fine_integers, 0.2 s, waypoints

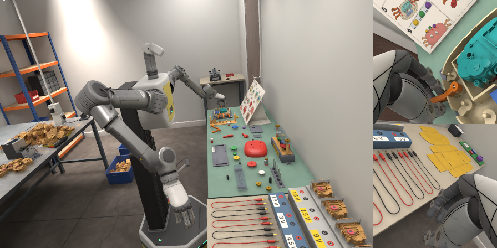R 250 -738 170, 0 0 -100, 43 -90 0, 22, tips 15 31 134, 26 70 136, 7 70 135, -11 43 71. L 455 789 41, -1 28 -96, -100 -5 -1, 9, tips 16 -38 134, 26 -63 136, 7 -63 136, -11 -47 60. Base. Camera 394 -1376 807, -13 91 -38, 99 8 -15
25034,-73762,17004,30652,6873,-21,2247,1540,3143,13426,2602,7016,13569,654,7005,13497,-1055,4318,7144,45464,78885,4136,-21246,20163,2949,898,1642,-3755,13400,2616,-6277,13560,681,-6268,13555,-1070,-4701,5988,0,0,0

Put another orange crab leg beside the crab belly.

25050,-73769,16992,30660,6875,-16,2271,1510,3158,13424,2608,7037,13572,653,7010,13495,-1060,4397,7088,45464,78885,4336,-21243,20169,2945,1024,1642,-3655,13400,2616,-6377,13560,681,-6368,13555,-1107,-4638,6001,-1,19,-2
